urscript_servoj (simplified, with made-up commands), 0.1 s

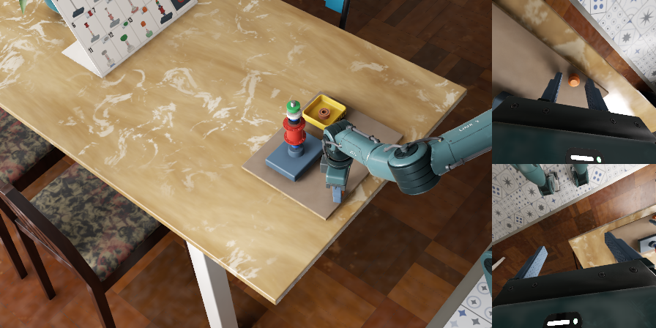R joints 95 7 -77 113 100 -100 108, 286 40 364, 0 0 -100, 0 100 0, 110. L joints 45 68 -76 79 78 -60 50, 405 472 27, 0 0 -100, -61 79 0, 44. Torso joints 466. Camera -449 1240 1573, 54 -32 -78, -60 -79 -9
right: servoj([1.6629, 0.1185, -1.3409, 1.9778, 1.7527, -1.7536, 1.8874])
right: rq_move(0)
left: servoj([0.7850, 1.1816, -1.3204, 1.3805, 1.3674, -1.0443, 0.8687])
left: rq_move(152)
set_torso([0.466])

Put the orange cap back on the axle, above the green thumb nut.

left: servoj([0.7808, 1.1789, -1.3212, 1.3780, 1.3644, -1.0382, 0.8702])
